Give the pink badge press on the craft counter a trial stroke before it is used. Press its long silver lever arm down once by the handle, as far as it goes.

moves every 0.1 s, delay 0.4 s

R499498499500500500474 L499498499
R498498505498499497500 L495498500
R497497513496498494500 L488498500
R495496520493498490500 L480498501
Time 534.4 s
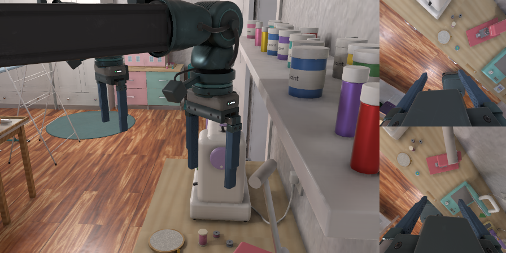C520 R507568381500600500564500423080e487505365 L451568447501600501565500424080e432505429

R496493524490497486500 L474498501
R497490525489496484500 L472498501
R499487523489497484500 L471498502
R501484519488497485500 L472498501
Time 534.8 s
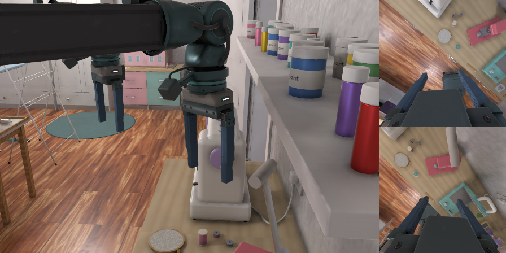C520 R506568383504600497565495424073e484505369 L449568447500600501565500424080e430505430

R503482517488496485500 L472498501
R505479515488496485500 L475498501
R505476513488497485500 L481498501
R506474510488497485500 L489498500
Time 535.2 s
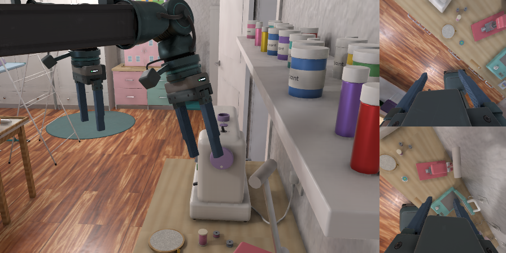C520 R506564395529594480564465431054e472505386 L436568448501600501565500424080e419505430

R507471508488497485500 L495498499
R508468507488497485500
R508466506487497485500
R508464503487498485500
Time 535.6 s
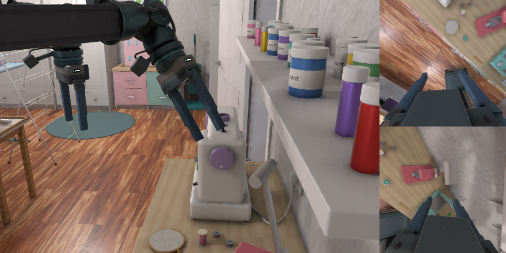C520 R508555402550580466557440443054e463505401 L427568449501600501565500424080e410505430

R508463502487498485500
R508461501487497485500
R508460500487498485500
R507458499487498485500
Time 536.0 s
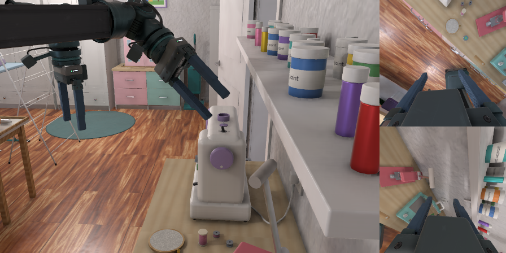C520 R511544405565562456545422457054e457505411 L426568449500600501565500424080e408505430

R507457498487498485500
R506462497488499487500
R504470497491499491500
R502481498494499494500
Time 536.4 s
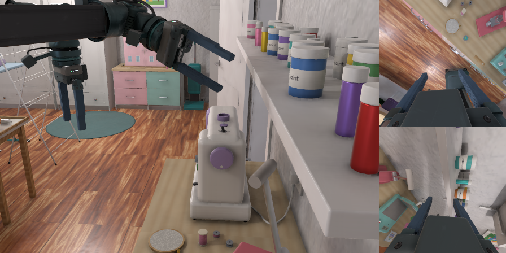C520 R515529406577537449528407475054e453505416 L426568449500600501565500424080e409505430

R500490498
hold
hold
hold
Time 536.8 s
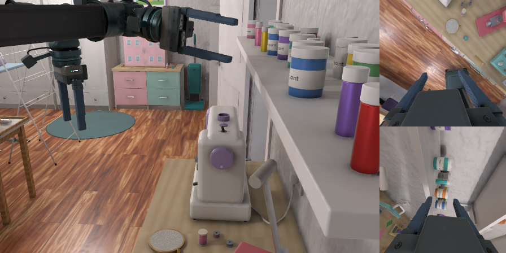C520 R517513406583512446510401493054e452505418 L426568449500600501565500424080e409505430

hold
hold
R500500499 L500501499
R500505499e501507501 L500505499e501507501
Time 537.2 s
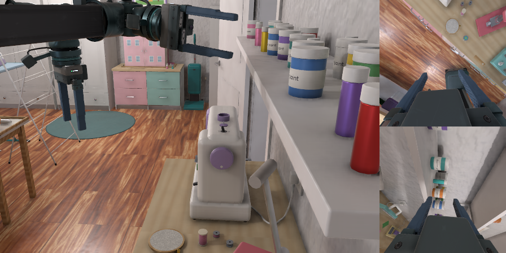C520 R517512406584510446509401495054e452505417 L426568449500600501565500424080e409505430

R500510499e501512501 L499510499e500512500
R499514498e501516501 L499514499e500516500
R499518498e501519501 L499518499e500519500
R499522499e501521501 L500522498e501521500
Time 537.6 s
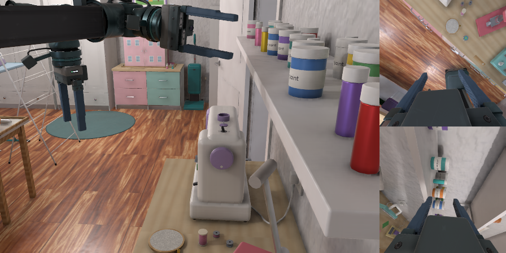C520 R517512406584510446509401495054e452505417 L426568449500600501565500424080e409505430

R500526499e502522501 L500526498e501522500
R500526499e501522501 L500527499e501522501
R499524498e501522501 L499527499e500522501
R499522498e501522501 L499526499e500522501
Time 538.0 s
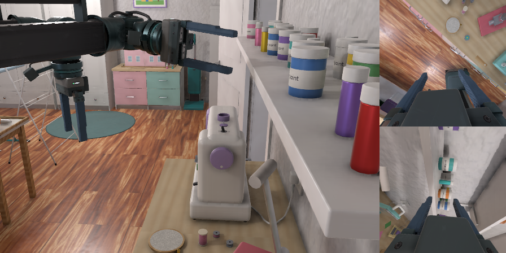C520 R517520406584511446509401494054e452512417 L426576449500600501565500424080e409512430

R499523499e501522501 L499527499e500522501
R500523499e501522501 L500527499e501522501
R500522499e501522501 L500527499e501522501
R499522498e501522501 L500527499e501522500
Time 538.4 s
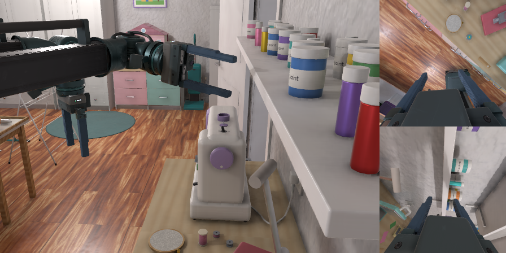C520 R517531406583512446510401494054e452522417 L426586449500600501565500424080e409522430

R499522498e501522501 L499527499e500522500
R499522499e501522501 L499526499e500522500
R500522499e501522501 L500526499e500522500
R500522499e501522501 L500526499e501522500
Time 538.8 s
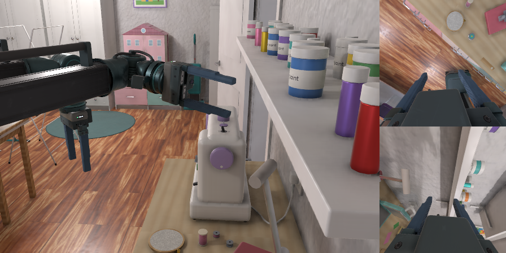C520 R518540406583512446510401494054e452532417 L426595449500600501565500424080e409532430

R499523499e501522501 L500527499e500522500
R499522499e501522501 L499526499e500522500
R499522498e501522501 L499526499e500522500
R500522498e501522501 L499526499e500522500
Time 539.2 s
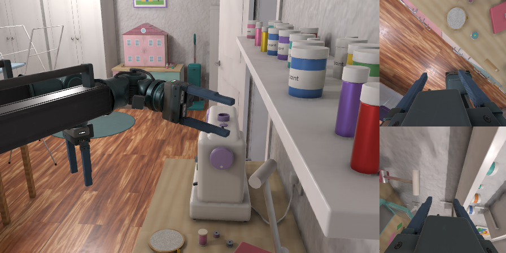C520 R518551406583512446510401494054e452542417 L426606449500600501565500424080e409542430

R500523499e501522501 L500527499e501522500
R500522499e501522501 L500526499e501522500
R499522499e501522501 L500526499e500522500
R499521499e501522501 L499525498e500522500
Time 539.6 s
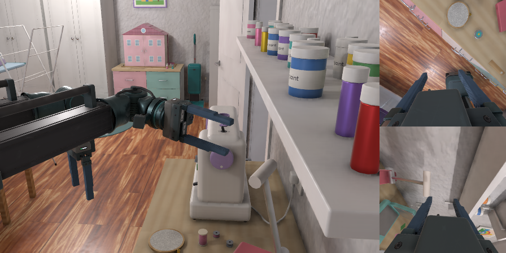C520 R517561406583512446510401494054e452552417 L426616449500600501565500424080e409552430

R499518499e501522501 L499522499e500522500
R500514499e501519501 L500517499e501519501
R500509499e501513501 L500511499e501513501
R499503498e501506501 L500504499e500506500
